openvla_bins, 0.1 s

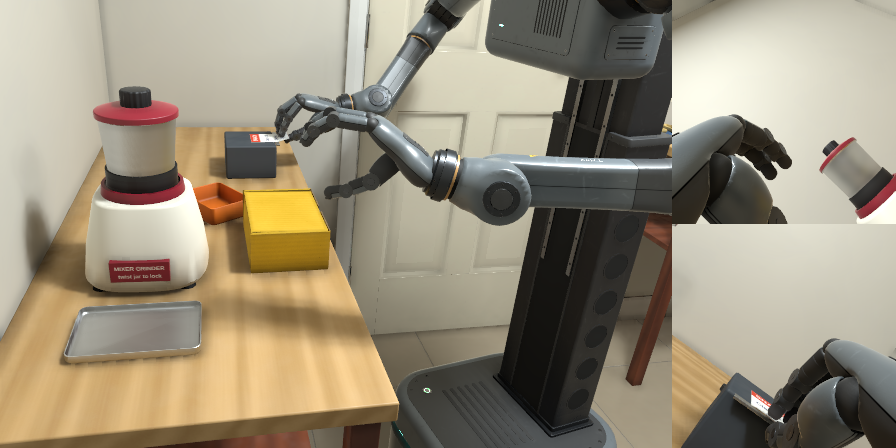R -114 -206 1331, -72 67 15, -66 -62 -43, 4, tips 17 35 124, 24 53 125, 6 57 125, -14 58 121. L -15 -78 758, -93 31 21, 36 91 23, 60, tips 17 -9 124, 27 -85 125, 6 -85 125, -16 -85 121. Base. Camera 462, 5 -91 -42

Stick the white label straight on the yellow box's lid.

128 128 128 128 128 128 1 128 129 128 128 128 128 128 126 128 128 127 128 128 128 128 128 128 128 160 128 128 128 128 128 128 128 128 128 128 128 128 128 128 128
